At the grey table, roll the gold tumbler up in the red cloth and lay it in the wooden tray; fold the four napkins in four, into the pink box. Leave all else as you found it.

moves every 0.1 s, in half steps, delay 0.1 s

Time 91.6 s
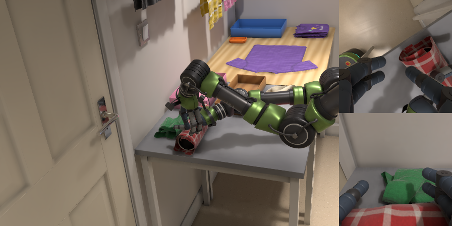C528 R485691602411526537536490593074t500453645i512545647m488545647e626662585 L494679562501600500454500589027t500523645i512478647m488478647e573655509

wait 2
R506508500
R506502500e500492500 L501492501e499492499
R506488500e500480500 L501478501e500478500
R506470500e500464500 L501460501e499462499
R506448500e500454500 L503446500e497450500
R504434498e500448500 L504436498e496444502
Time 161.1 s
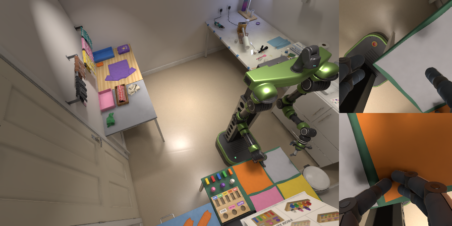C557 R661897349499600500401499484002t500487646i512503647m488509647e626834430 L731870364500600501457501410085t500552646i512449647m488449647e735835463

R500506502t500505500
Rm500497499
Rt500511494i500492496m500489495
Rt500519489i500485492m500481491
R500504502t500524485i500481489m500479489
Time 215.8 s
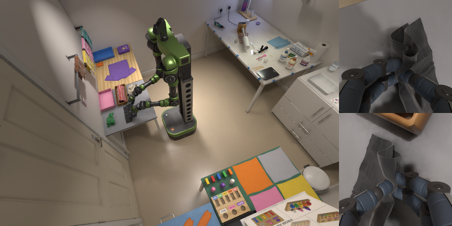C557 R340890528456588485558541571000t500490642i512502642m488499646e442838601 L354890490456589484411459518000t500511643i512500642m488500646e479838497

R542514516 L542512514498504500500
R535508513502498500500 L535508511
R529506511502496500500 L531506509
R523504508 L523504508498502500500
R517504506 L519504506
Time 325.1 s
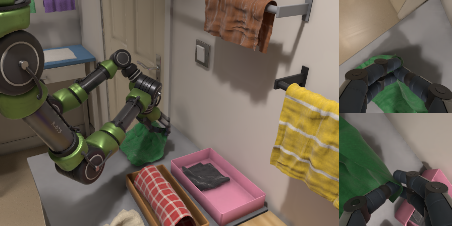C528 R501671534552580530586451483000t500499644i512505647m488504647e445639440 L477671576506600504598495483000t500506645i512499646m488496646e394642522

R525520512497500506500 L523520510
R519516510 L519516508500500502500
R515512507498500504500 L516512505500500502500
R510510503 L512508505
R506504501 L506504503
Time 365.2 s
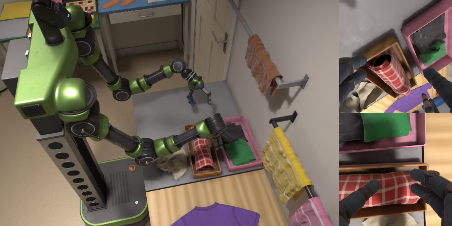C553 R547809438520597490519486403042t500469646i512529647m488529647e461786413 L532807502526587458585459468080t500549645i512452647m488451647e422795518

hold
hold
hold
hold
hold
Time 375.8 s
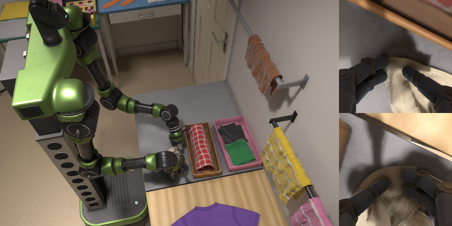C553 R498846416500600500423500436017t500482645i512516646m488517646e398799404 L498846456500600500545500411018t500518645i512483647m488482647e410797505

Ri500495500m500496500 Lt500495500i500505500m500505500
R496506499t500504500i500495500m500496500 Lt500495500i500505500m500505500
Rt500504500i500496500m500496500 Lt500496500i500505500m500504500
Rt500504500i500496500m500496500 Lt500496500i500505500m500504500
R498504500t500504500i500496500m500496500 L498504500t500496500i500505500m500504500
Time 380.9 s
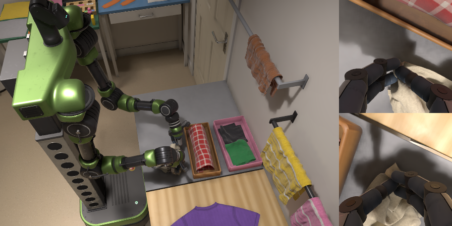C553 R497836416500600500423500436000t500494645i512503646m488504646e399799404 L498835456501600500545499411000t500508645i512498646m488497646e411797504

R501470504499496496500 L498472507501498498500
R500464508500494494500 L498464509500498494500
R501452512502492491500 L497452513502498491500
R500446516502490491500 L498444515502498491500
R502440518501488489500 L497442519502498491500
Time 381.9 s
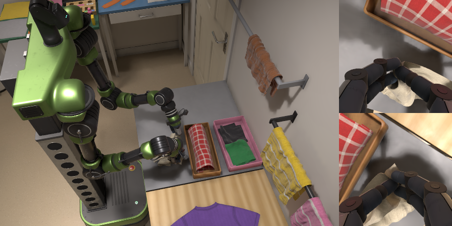C553 R499817422511599501432508427000t500494645i512503646m488504646e402799404 L498817462510599502547497412000t500508645i512498646m488497646e411797505

R500452531500488492500 L495452530502496491500
R498454533500488492500 L494454533502496491500
R497454538500488492500 L493454537502498491500
R498454540500488492500 L491454539502498491500
R497456544500488492500 L490454542500498494500
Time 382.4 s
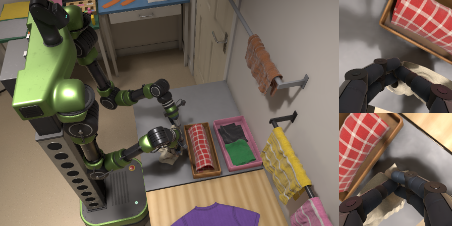C553 R499806428517598503439513422000t500494645i512503646m488504646e406799403 L497806468517598504549495413000t500508645i512498646m488497646e410798506

R497456546498488492500 L490456544500496494500
R496458549499490494500 L489458548500496494500
R496458549499490494500 L490460550502496493500
R494462551500488492500 L489462552502496493500
R495464553500488492500 L490464552500496494500
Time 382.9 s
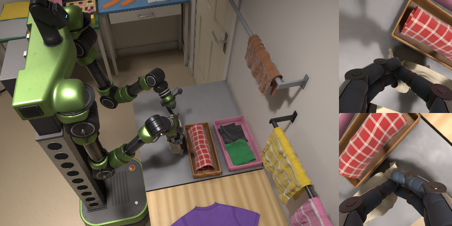C553 R499797439522597504447515417000t500494644i512503646m488504646e413800404 L495797478522597505551493414000t500508645i512498646m488497646e409798508

R495468553500488492500 L489466552500498494500
R495468553498490492500 L490468552500498492500
R495472553499490494500 L490472552500498492500
R495474555499490494500 L490474552500496494500
R495476555499490494500 L490476552500496494500
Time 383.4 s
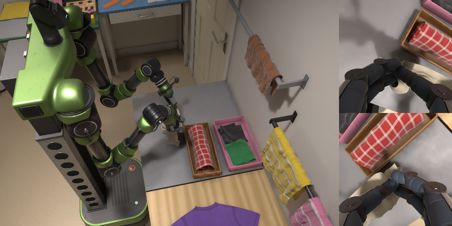C553 R498790450528596505455517412000t500495644i512503646m488504646e419799407 L494790490528596505552490415000t500508645i512498646m488497646e408798510

R495476555498490492500 L491476554502496493500
R495478555500490492500 L491478556502498493500
R493478555500490492500 L489478556500498494500
R494480557498490492500 L489480556500498494500
R494480559498492492500 L490480558500496494500
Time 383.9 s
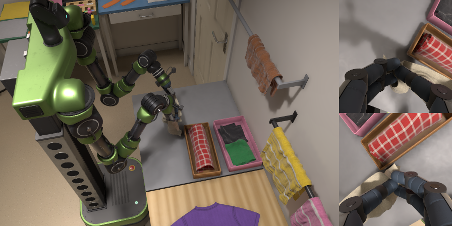C553 R498785463532594506463518409000t500495644i512502646m488504646e424799412 L492785502532594506553487416000t500508645i512498646m488497646e407798513

R495482561499492494500 L490482560500496494500
R494482559499492494500 L490482560500496494500
R494484559499490494500 L492484560502498493500
R494488559498490492500 L492488558502498493500
R496492559498492492500 L492490558
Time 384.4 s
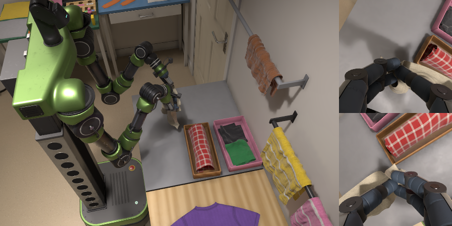C553 R497781476537593506470518406000t500495644i512502646m488504646e429797418 L490781515537593507555485418000t500508644i512498646m488497646e407798516

R499494560500494494500 L494494557501498496500
R499496560500494494500 L496496559500498494500
R501498560499494494500 L498498558500496494500
R503500559498494492500 L501498560500498494500
R505500559499494494500 L503500559502498493500
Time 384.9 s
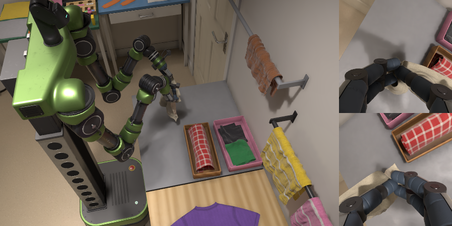C553 R497780490541591507476519405000t500495644i512502646m488504646e431796425 L490779529541591508555482418000t500508644i512498646m488497646e406798518

R506500558500494494500 L505500559
R508500558500494494500 L506500558501498496500
R509500551500496494500 L507500554501498496500
R507502544499496496500 L507500546501498496500
R504500534 L504500534501500496500
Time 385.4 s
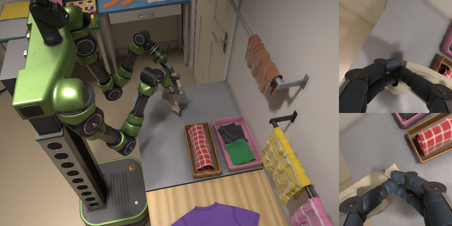C553 R499780503545589508480518404000t500495644i512502646m488504646e433793432 L491780542544589509555481419000t500508644i512498646m488497646e407798522

R502500524500498498500 L502498522
R501498512 L501498512
R501498504501500498500
R500498498
hold
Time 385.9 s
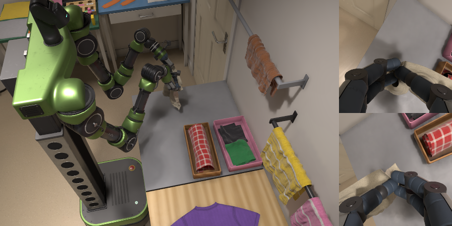C553 R500780509546589508482518403000t500495644i512502646m488504646e434792435 L492780548546588509555480419000t500508644i512498646m488497646e408798524

L497498497
hold
hold
hold
R499500494 L499498494
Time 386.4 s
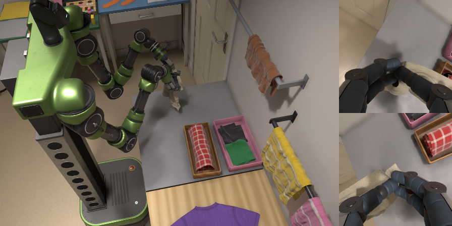C553 R500780508546588508482519404000t500495644i512502646m488504646e434792434 L492780548546588509555480419000t500508644i512498646m488497646e408798524

hold
hold
hold
hold
R498498499
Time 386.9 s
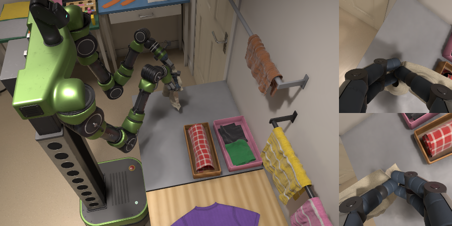C553 R500781508546588508482519404000t500495644i512502646m488504646e434792434 L492780547546588509555480419000t500508644i512498646m488497646e408798524

hold
hold
hold
hold
hold
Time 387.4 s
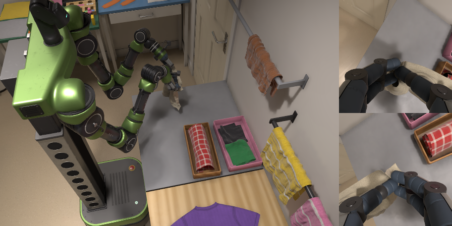C553 R500781508546588508482519404000t500495644i512502646m488504646e434792434 L492780547546588509555480419000t500508644i512498646m488497646e408798524

R501502498500498500500 L502504500
R505506497 L506512500500498498500
R510514498 L511520501
R514522499 L515524500
R519530501 L519530501500500500500
R523536502 L523536502
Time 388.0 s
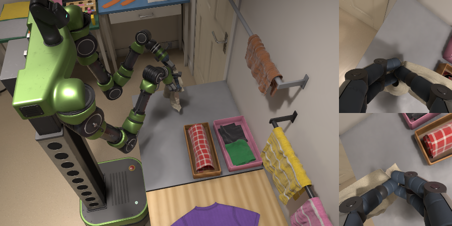C553 R501783508546588509482518403000t500495644i512502646m488504646e434793433 L494783548546588509556479420000t500508644i512498646m488497646e407798523

R525538502 L526538504
R527538501 L528538503
R530536503 L530534503
R530534505 L530534505
R532532504 L532532504
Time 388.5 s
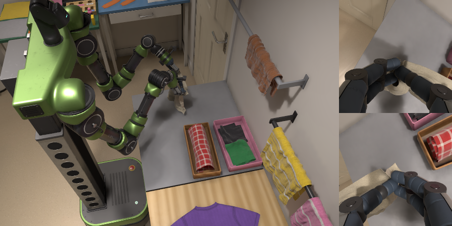C553 R508791509546589508482518403000t500495644i512502646m488504646e434793431 L500791549546588509555479419000t500508644i512498646m488497646e406798522

R534532504 L534532504
R534532504 L534532504
R534532506 L534532504
R536532505 L534530506
R538530505 L536528505
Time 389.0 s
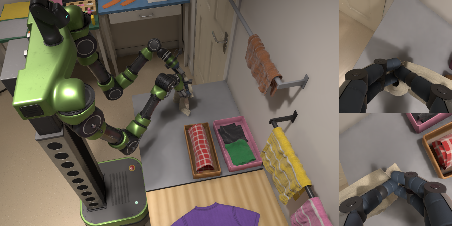C553 R515799511546589508482518403000t500495644i512502646m488504646e436793431 L508799550546588509555479419000t500508644i512498646m488497646e408798522

R538528505 L538528505
R538528505 L538528505
R538528505 L538528505
R538528505 L539526507
R538524505 L539524507
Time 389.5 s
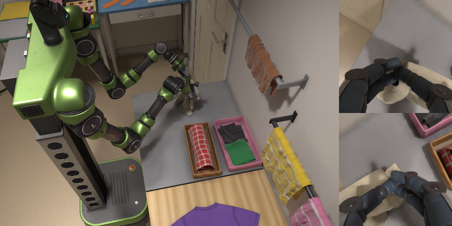C553 R524806513546589508482518403000t500495644i512502646m488504646e440791433 L516806552546588509555479419000t500508644i512498646m488497646e412797524

R538524505 L538524505
R538524505 L540524504
R539524507 L540524504
R541522506 L539522507
R540522504501500498500 L539520507
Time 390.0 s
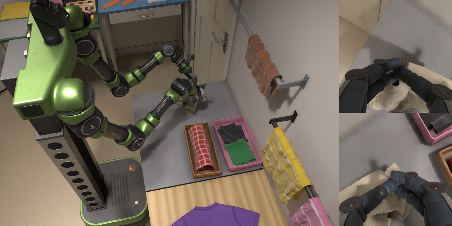C553 R533812514546589509482519403000t500495644i512502646m488504646e444789435 L526812554546588509555479419000t500508644i512498646m488497646e417795526

R541520506 L539520507
R538522505 L541520506501500498500
R541520506 L540522504
R541520506 L542520504
R541520506501500498500 L542520504500500498500
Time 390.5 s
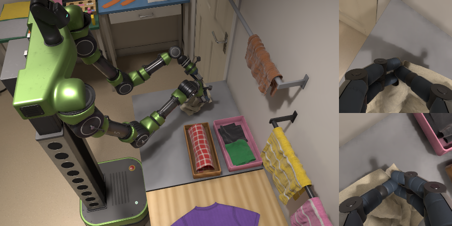C553 R543817516546588509482519403000t500495644i512502646m488504646e450786437 L535817556547588509555479419000t500508644i512498646m488497646e424793528

R541520506 L543518506
R543518506 L541518506501500498500
R543518506501500498500 L543516508501500498500
R543516506 L543518508501500498500
R543516506499500496500 L543516508
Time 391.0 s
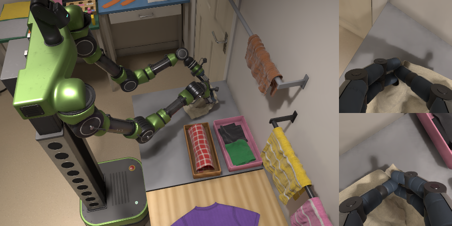C553 R553822518547588509482520404000t500495644i512502646m488504646e456781441 L545822558548587509555479419000t500508644i512498646m488497646e431789531

R539512507 L536514505501500498500
R532512504 L532510502
R523508502501500498500 L525506502
R516504500 L516504500500500498500
L508500500
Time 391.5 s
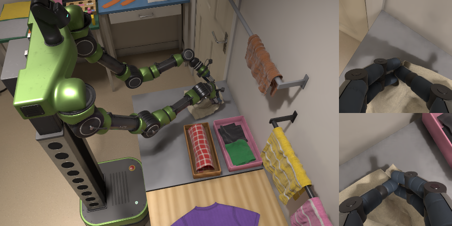C553 R561825520549587509483520404000t500495644i512502646m488504646e463775444 L553826559548587510555479419000t500508644i512498646m488497646e437785533

R503498497
hold
hold
L500498498
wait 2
R493498498 L495498495
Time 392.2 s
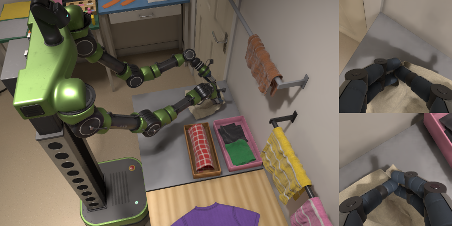C553 R562826520549587509483520404000t500495644i512502646m488504646e464774444 L555826560549587510555478419000t500508644i512498646m488497646e438785533

R488498495 L488498495
R480498495501498498500 L482498492501500498500
R476496494 L478496493
R471496493501500496500 L471494493501500496500
R467496492501500496500 L467496492501500496500
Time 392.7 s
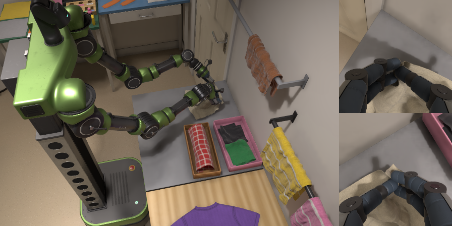C553 R559826520550586510484521404000t500495644i512502646m488504646e461776443 L552826559550586510554478419000t500508644i512498646m488497646e436786532

R465498490501500496500 L463496493501500496500
R463498493501500496500 L463498493501500496500
R463500493501500496500 L463498493501500496500
R463498493500500494500 L465500492501502496500
R463500491500500494500 L465502492501502496500
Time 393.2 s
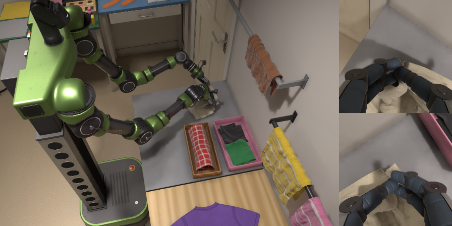C553 R552826518553584511484522404000t500495644i512502646m488504646e454782439 L544826558553584510554476419000t500508644i512498646m488497646e428791530

R465504490500500494500 L465502492502500493500
R465506492500500494500 L463506493502500493500
R465508492500500494500 L463508493502500493500
R463512493500498494500 L465510492
R465512492 L465512492501502496500
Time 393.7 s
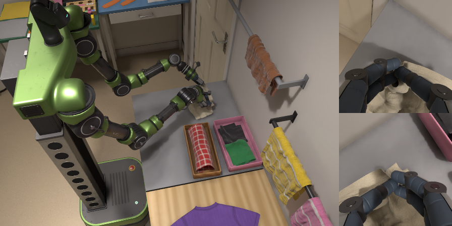C553 R544827517557582511485523404000t500495644i512502646m488504646e447788436 L537827556557582511552475418000t500508644i512498646m488497646e420794527

R465514492500498494500 L465516492501502496500
R467516492 L467516492502502493500
R467516492500500494500 L467516492
R469516491500500494500 L469514493503500495500
R469516493 L469514493503500495500
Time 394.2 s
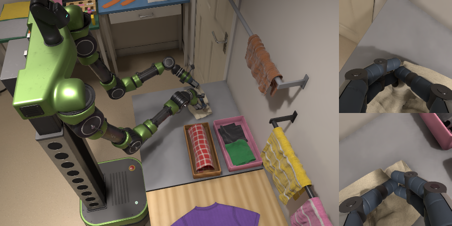C553 R537830515560579512487524404000t500495644i512502646m488504646e440791431 L530831555560579511550474417000t500508644i512498646m488497646e412797523

R471516493501498496500 L471518493503500495500
R471518493501498496500 L471518493501502496500
R471522493501498496500 L471522493501502496500
R472522495500500494500 L472522495501502496500
R474524494 L473524492501500496500
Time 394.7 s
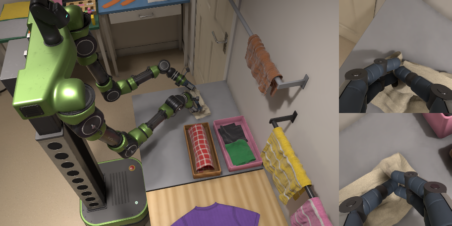C553 R531835514562577513489525404000t500495644i512502646m488504646e435794428 L524835554563577512549473417000t500508644i512498646m488497646e405798520

R474526494499500496500 L476524494503500495500
R476526494499498496500 L476526494
R478524493 L478524493501500496500
R482520494501498496500 L480520495
R484516496 L484516496501500498500
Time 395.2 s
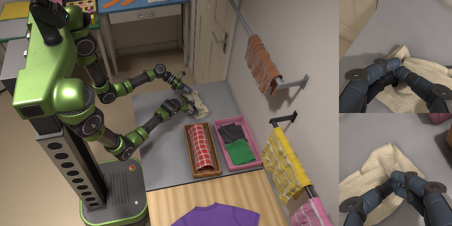C553 R526840513565575513490525404000t500495644i512502646m488504646e431796425 L519841553565575513548473416000t500508644i512498646m488497646e400799517

R489514497 L489512499
hold
R496502499
hold
R498498499
hold
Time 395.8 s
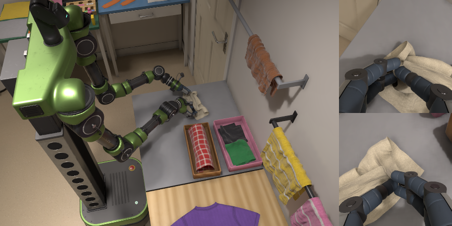C553 R524843513565574513491525404000t500495644i512502646m488504646e430796424 L517843553566574513547473416000t500508644i512498646m488497646e398799516

L497498497
R498498499500502498500 L493498496501502498500
R495498497501502496500 L488498495501502496500
R493498498502502493500 L483498496502502493500
R491498496504502491500 L480496495502502493500
R491496496504502491500 L478496493504502493500
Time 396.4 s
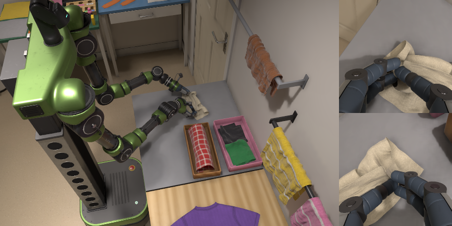C553 R524843513567573513490526404000t500495644i512502646m488504646e429796423 L515843552568573513546472415000t500508644i512498646m488496646e396800515

R489498497504502491500 L478498493504502493500
R489498497502502493500 L476500494504502491500
R489500499502502493500 L478498495504502491500
R491498498502502493500 L480498495502502493500
R493498498502502493500 L484498496503502495500
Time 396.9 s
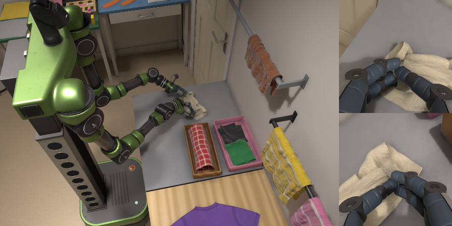C553 R522843513572568514490529405000t500495644i512503646m488504646e427797422 L511843551572568514543472414000t500508644i512498646m488496646e391800512

hold
R498500499
R498500499
hold
hold
hold
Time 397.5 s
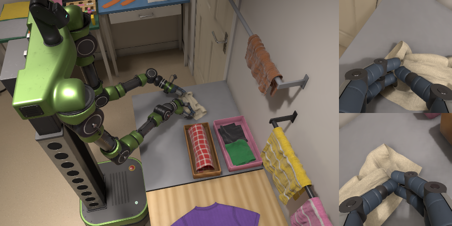C553 R522843513573567514490530405000t500495644i512503646m488504646e426797421 L509843551573567514542472413000t500508644i512498646m488496646e389800511

R498494499 L498492499
R498488499502500501500 L496486499
R498480499 L496480499500498498500
R498476499502500500500 L495476497
R496474499 L493476498
R495478497 L493478496500500498500
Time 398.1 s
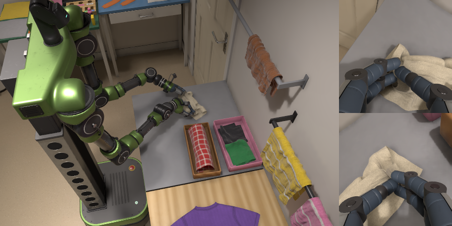C553 R521840513573567514490531405000t500495644i512503646m488504646e426797421 L509840551573566514542472414000t500508644i512498646m488496646e388800511

R493484498501500498500 L491484498
R493490498 L489490497
R489494499501500496500 L487494497501500498500
R485494498 L483496496
R481496497501500498500 L478496495503502497500
